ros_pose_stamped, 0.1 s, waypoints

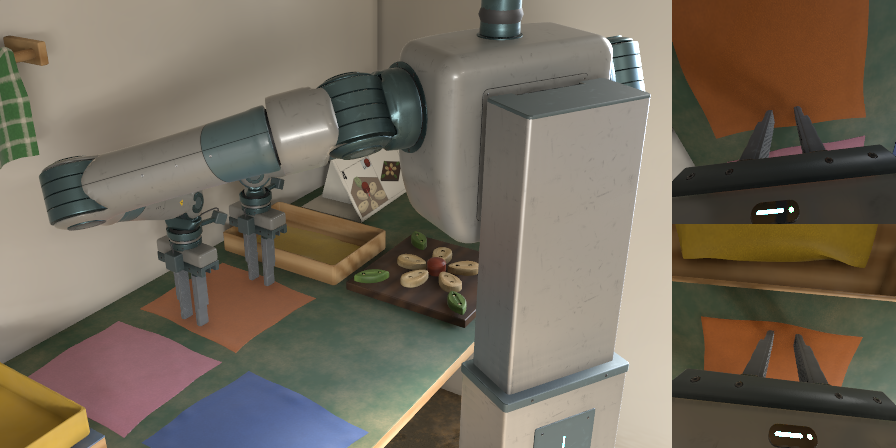R 556 245 19, -1 0 -100, -89 -46 0, 35. L 464 425 19, 0 0 -100, -89 -46 0, 36. Base. Camera -957 734 890, 83 -37 -43, -42 -91 -2
right_pose: {position: {x: 0.5558, y: 0.2452, z: 0.0193}, orientation: {x: 0.853, y: -0.522, z: -0.003, w: 0.001}}
right_gripper: {position: 0.0355}
left_pose: {position: {x: 0.4636, y: 0.4246, z: 0.0190}, orientation: {x: 0.853, y: -0.521, z: 0.001, w: 0.001}}
left_gripper: {position: 0.0357}
base: {forward: 0.0000, left: 0.0000, turn_left: 0.000}

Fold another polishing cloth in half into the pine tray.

right_pose: {position: {x: 0.5560, y: 0.2455, z: 0.0140}, orientation: {x: 0.855, y: -0.518, z: 0.002, w: 0.000}}
right_gripper: {position: 0.0365}
left_pose: {position: {x: 0.4636, y: 0.4244, z: 0.0134}, orientation: {x: 0.856, y: -0.518, z: 0.002, w: -0.001}}
base: {forward: -0.0001, left: -0.0002, turn_left: 0.000}
